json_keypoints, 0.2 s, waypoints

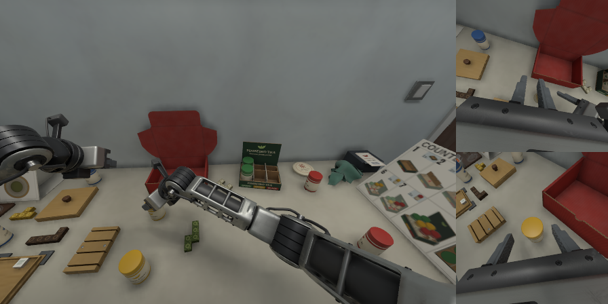R 505 192 929, 41 58 -71, 82 -57 0, 78. L 522 301 1075, 70 1 -71, 1 -100 0, 22. Base. Camera 128 -11 1358, 82 -11 -56, -13 -99 0
{"right": {"points": [456.7, 122.5, 1013.5, 465.3, 220.0, 928.6, 545.4, 163.8, 928.6]}, "left": {"points": [437.5, 300.0, 1160.8, 522.0, 279.7, 1075.4, 521.7, 321.7, 1075.5]}, "base": [0.0, 0.0, 0.000]}

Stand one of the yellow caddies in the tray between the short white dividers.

{"right": {"points": [459.0, 126.3, 1006.4, 467.9, 223.8, 921.6, 547.9, 167.4, 921.6]}, "left": {"points": [437.5, 300.1, 1160.7, 522.0, 279.8, 1075.3, 521.8, 321.8, 1075.4]}}
